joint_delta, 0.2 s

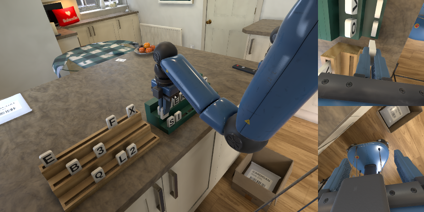R joints -15 5 111 0 -113 15, 446 -120 115, 4 1 -100, 0 -100 -1, 94. L joints 18 7 112 -1 -113 97, 458 344 133, 9 5 -99, -90 -43 -10, 11. Torso joints 838. Base. Camera -85 509 549, 79 -21 -57, -31 -95 -8

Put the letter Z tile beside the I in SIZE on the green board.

R500500500501500500500 L410523475495501588489 B500500500
